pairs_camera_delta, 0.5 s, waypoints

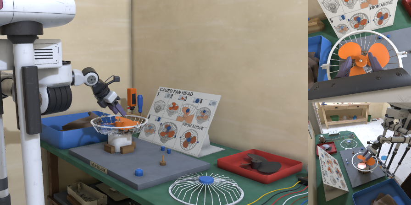R -155 44 1691, 50 68 54, 65 13 -75, 49. Base. Camera 530, 0 -99 -17

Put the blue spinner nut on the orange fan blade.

position x=+25 y=-16 z=-88 rotation rx=-7.8 ry=-12.6 rz=+5.1 grip=-9 | base forward=+1 left=+0 turn_left=+0.0
